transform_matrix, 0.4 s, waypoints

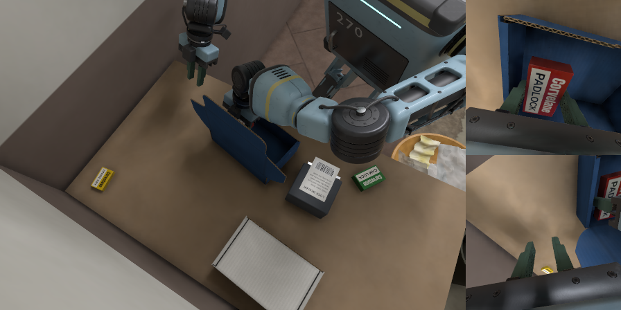R 496 -253 168, 34 7 -94, -19 98 0, 30. L 466 -85 65, 25 4 -97, -18 98 0, 55. Base. Camera 694 264 818, -20 -34 -92, -81 59 -5
right matrix: -0.921 -0.190 0.340 0.496 -0.176 0.982 0.069 -0.253 -0.347 0.004 -0.938 0.168; gripper: 0.030
left matrix: -0.950 -0.184 0.254 0.466 -0.178 0.983 0.044 -0.085 -0.257 -0.004 -0.966 0.065; gripper: 0.055
base: 0.000 0.000 0.000

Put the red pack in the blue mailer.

right matrix: -0.921 -0.190 0.340 0.495 -0.176 0.982 0.069 -0.253 -0.347 0.004 -0.938 0.169
left matrix: -0.948 -0.185 0.261 0.466 -0.179 0.983 0.047 -0.084 -0.265 -0.002 -0.964 0.019; gripper: 0.051
